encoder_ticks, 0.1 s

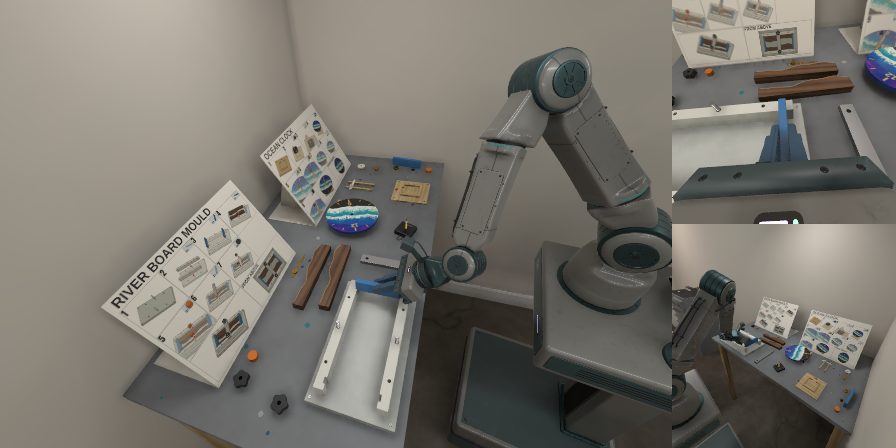R joints 7 36 46 133 48 -51 139, 539 217 76, 78 10 -62, 12 -99 0, 11. Torso joints 519. Base. Camera 384 656 704, 38 -65 -66, -90 -43 -9
2125,2461,2570,3559,2591,1468,3632,11,519,0,0,2048

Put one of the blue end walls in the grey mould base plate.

2121,2472,2566,3560,2583,1459,3638,0,519,0,0,2048
